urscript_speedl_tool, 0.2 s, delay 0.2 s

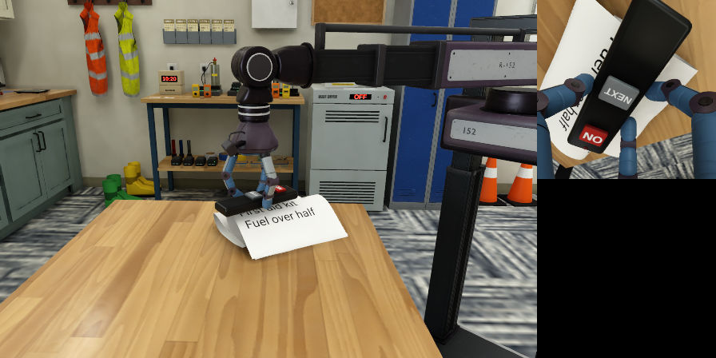R -26 275 739, 0 100 0, -55 0 83, 49, tips 0 -43 147, 24 15 145, -22 16 145. Camera 1260, 0 31 95, 100 -1 0

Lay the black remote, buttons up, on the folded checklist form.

speedl(in_tool([-0.064, -0.029, 0.000, -0.03, 0.01, 0.11]), a=5)
rq_move(193)
set_thumb([0.000, 0.000, 0.000])
set_index([0.000, 0.000, 0.000])
set_middle([0.000, 0.000, 0.000])
